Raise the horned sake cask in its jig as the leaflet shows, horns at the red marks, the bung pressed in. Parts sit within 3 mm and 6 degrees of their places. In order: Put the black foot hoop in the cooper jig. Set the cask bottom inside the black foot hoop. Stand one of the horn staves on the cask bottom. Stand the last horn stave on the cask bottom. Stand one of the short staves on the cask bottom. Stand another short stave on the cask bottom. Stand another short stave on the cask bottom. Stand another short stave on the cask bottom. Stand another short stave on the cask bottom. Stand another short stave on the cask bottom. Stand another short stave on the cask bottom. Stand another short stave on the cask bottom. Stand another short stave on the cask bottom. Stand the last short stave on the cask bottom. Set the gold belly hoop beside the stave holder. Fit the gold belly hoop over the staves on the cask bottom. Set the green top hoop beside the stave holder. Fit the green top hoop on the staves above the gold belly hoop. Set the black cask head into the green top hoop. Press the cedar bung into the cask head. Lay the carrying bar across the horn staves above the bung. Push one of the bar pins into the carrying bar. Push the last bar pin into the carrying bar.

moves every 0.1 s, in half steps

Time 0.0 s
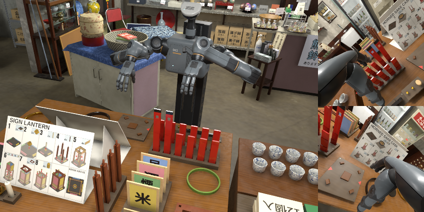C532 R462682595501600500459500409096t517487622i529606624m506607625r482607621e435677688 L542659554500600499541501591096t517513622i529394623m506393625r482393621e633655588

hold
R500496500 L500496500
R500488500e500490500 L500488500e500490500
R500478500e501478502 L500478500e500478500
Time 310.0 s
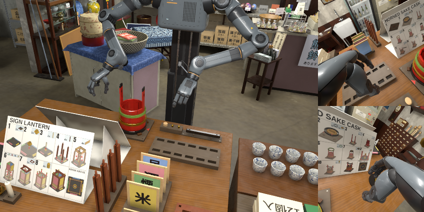C532 R420686578496599490411493456050t517514623i527580625m506581625r487540567e423607678 L533676543481597514537494593033t517487624i527420625m506456575r487460567e633610590

R385532499521552524500t500507500i500495500m500498500r500500499 L592436445487538477500e556388474
R380542500514538514500t500501500i500499500m500498500r500500501 L595436446486536483500
R379548501507524505500t500506499i500497499m500496500r500500499 L597438446486534486500
R377554505502516499500t500498500i500501500m500499500r500500501e504506466 L594438448486528488500
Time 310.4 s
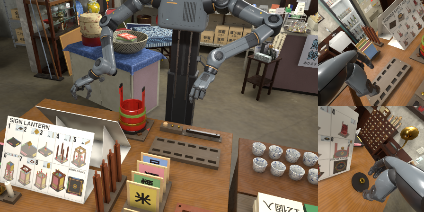C532 R394696578488599502403489479044t517517623i526577625m506579624r487540566e426613667 L554663531496600506559498581033t517487624i527420625m506456575r487460567e645587587

R377558505498512494500e506504462 L584444454487522493500
R383560506497512490500e514512453 L561458464491516495500
R394558505496514488500i500501500e523518441 L538474477495510497500
R423548502495510491500t500499500e522516444 L519490488
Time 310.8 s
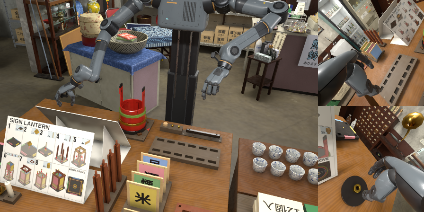C532 R371708580496600501401496489047t517515624i526579625m506579624r487540567e428616656 L566655524500600499567501574033t517487624i527420625m506456575r487460567e650573591

R452532500498506497500 L506498495
R477516500
hold
R501500502498500501500
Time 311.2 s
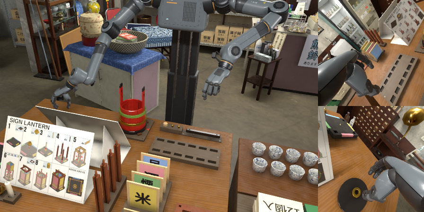C532 R367711579497600500401497490047t517515624i526579625m506579624r487540567e431617650 L566655524500600500567500574033t517487624i527420625m506456575r487460567e650572591

hold
hold
R499510498e498510501 L499510498e500510500
R499526498e498526501 L502526499e500526500
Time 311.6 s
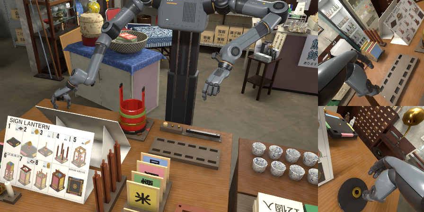C532 R367713580496600500401496490047t517515624i526579625m506579624r487540567e431618650 L566656524500600500567500574033t517487624i527420625m506456575r487460567e650573591

R500542500e500540500 L500542500e500540500
R500548500e503546495 L500550500e499546498
R500552500e508548491 L500552500e499550498
R500546500e505544493 L500546500e500546500
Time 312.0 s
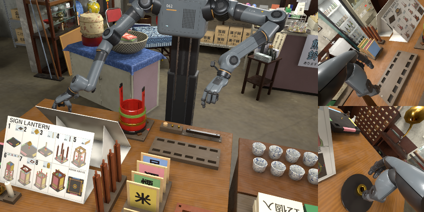C532 R367724580496600500401496490047t517515624i526579625m506579624r487540567e432628649 L566667524500600500567500574033t517487624i527420625m506456575r487460567e650583591

R500538500e498538501 L500538500e500538500
R500522500e490530510 L500522500e501528502
Re492514509
hold
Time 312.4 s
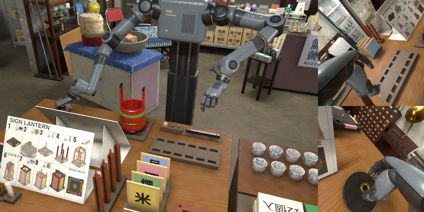C532 R366727579496600500401496490047t517515624i526579625m506579624r487540567e431634650 L566671524500600500567500574033t517487624i527420625m506456575r487460567e650589591

L501500502
hold
hold
R504510502
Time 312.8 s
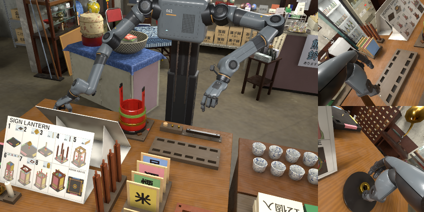C532 R367728580496600500401496490047t517515624i526579625m506579624r487540567e431634650 L566671524500600500567500574033t517487624i527420625m506456575r487460567e650589591

R509520505
R508526507
R505528503
R503524500
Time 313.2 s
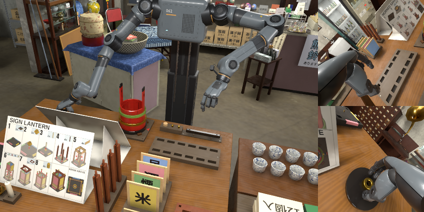C532 R368733581497600500401497490047t517515624i526579625m506579624r487540567e434636648 L566671524500600500567500574033t517487624i527420625m506456575r487460567e650589591

R503516500
R500506500
hold
hold
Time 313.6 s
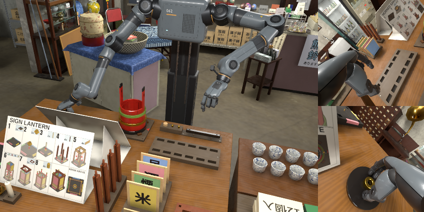C532 R368734581497600499401496490048t517515624i526579625m506579624r487540567e436637646 L566671524500600500567500574033t517487624i527420625m506456575r487460567e650589591

Rt500503500i500497500m500498500
Rt500505500i500495500m500495500
Ri500495500
Ri499494500m500495500
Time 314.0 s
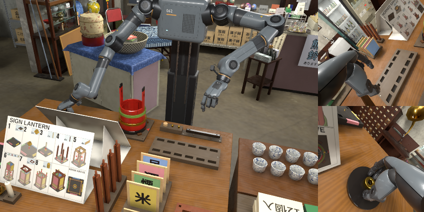C532 R368734580497600499401497490041t516516624i526574625m506574624r487540567e436637647 L566671524500600500567500574033t517487624i527420625m506456575r487460567e650589591

Rt501505500i499494500m500496500
Ri499494500m500496500
Rt501505500i499494500m500496500
Rt501506500i500499500m500496501
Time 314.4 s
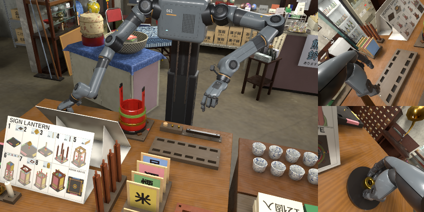C532 R368734580497600499401497490035t516518624i525569625m506570624r487540567e435637647 L566671524500600500567500574033t517487624i527420625m506456575r487460567e650589591

Rm500501500
Rt501507500m500501500
Rt501507500
Rt501508500
Rt501508500
Rt501509500
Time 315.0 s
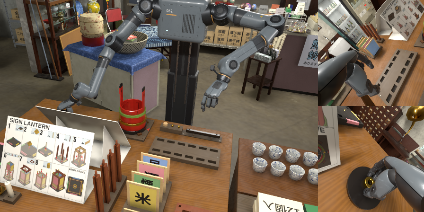C532 R368734580497600499401497490032t516522625i526570625m506571625r487540567e435637647 L566671524500600500567500574033t517487624i527420625m506456575r487460567e650589591

Rt501509499
Rt501510499
Rt501507499
Rt502512497i499493499m500495499r500500499
Rt503520494i499489497m500491497r500500497
Rt504527491i499485496m500488496
Rr500500497
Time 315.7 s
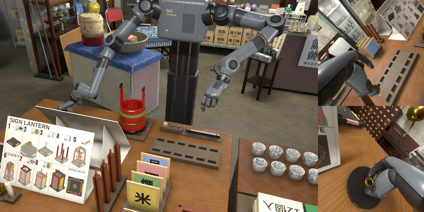C532 R368734580497600499401497490025t516527624i525569625m506569624r487540565e435637647 L566671524500600500567500574033t517487624i527420625m506456575r487460567e650589591

Rr500500497
Rr500500497
Rr500500497
hold
Rr500500497
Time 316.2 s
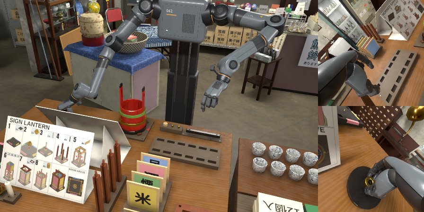C532 R368734580497600499401497490025t516527624i525569625m506569624r487540560e435637647 L566671524500600500567500574033t517487624i527420625m506456575r487460567e650589591

hold
R498502501
R498496501r500501498
R498488501
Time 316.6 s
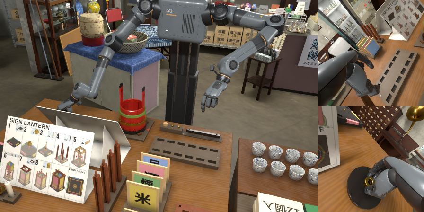C532 R368734581497600500401497490025t516528624i525569625m506569624r487541558e435637647 L566671524500600500567500574033t517487624i527420625m506456575r487460567e650589591

R503468500t503522493i499488497m500491497
R511450501t503519495i499490498m500493498r500501499
R535438508498494497500t503520494i499489497m500492497
R558434515495486491500t503522493i499488497m500491497r500501499e453458588
